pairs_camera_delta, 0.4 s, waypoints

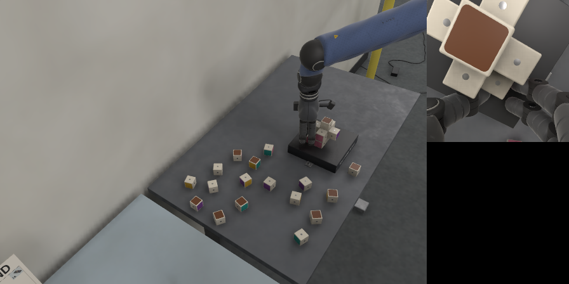R 343 -23 1343, 14 72 68, -21 69 -69, 22, tips 0 -21 176, 15 25 179, -15 21 178. Base. Camera 1013, -8 -71 -70

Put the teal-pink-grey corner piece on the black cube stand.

position x=+8 y=-1 z=+1 rotation rx=+0.0 ry=+0.5 rz=-0.1 grip=+2 thumb thumb_x=+0 thumb_y=-6 thumb_z=+1 index index_x=+0 index_y=-4 index_z=-1 middle middle_x=+0 middle_y=+3 middle_z=+1 | base forward=+0 left=+0 turn_left=+0.0
